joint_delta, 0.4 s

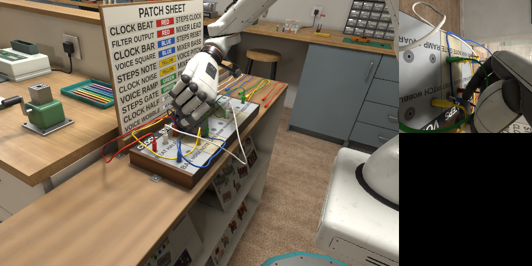R joints 18 29 105 -102 -89 17, 596 38 68, 50 42 -76, -64 77 0, 0, tips 25 53 155, 26 77 157, 9 64 89, -14 61 80, -31 59 72. Torso joints 459. Base. Camera 234 579 421, 40 -76 -51, -87 -50 6

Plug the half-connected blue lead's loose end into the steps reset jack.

R505497508499500493500t500505498i500495498m500500500r500500501l501500500
